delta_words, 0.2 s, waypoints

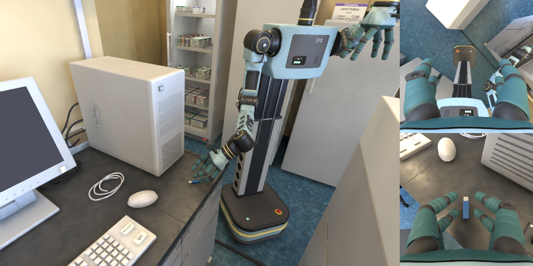R 19 565 654, -75 64 -15, -19 0 98, 28, tips 19 -22 131, 19 22 131, -19 22 131, -19 -22 131. L 538 99 720, 0 100 0, -96 0 -28, 112, tips 19 66 131, 19 -66 131, -19 -66 131, -19 66 131. Camera 612, 2 50 87, 100 -5 0

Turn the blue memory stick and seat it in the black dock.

R right 1 down 18 tipaway 0 open 1t500501500i500500500m500500500r500500500 L right 1 tipaway 0
